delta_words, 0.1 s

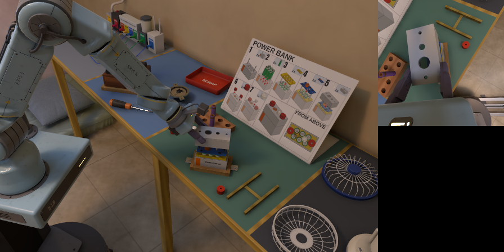R 36 594 672, 69 71 -12, -17 0 -99, 54. Base. Camera 725, 0 63 78, 100 0 0

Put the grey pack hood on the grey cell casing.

R left 1 down 9 cw 3 close 4 B500500500
